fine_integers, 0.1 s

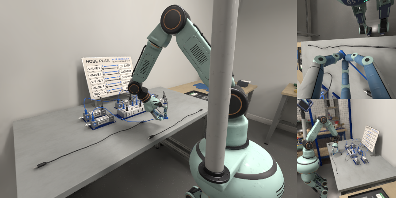R 296 21 920, -34 -54 -77, 44 64 -63, 6, tips 0 -18 146, 7 1 142, -8 0 142. Base. Camera -211 589 1321, 70 -62 -36, -66 -75 3
29639,2054,91965,-8176,-26813,9701,628,0,-1821,14632,725,63,14209,-791,38,14177,0,0,0

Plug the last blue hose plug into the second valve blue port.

29810,2088,96357,-8864,-27954,7895,460,0,-1852,14618,-675,-337,13409,609,-262,13377,-10,3,0
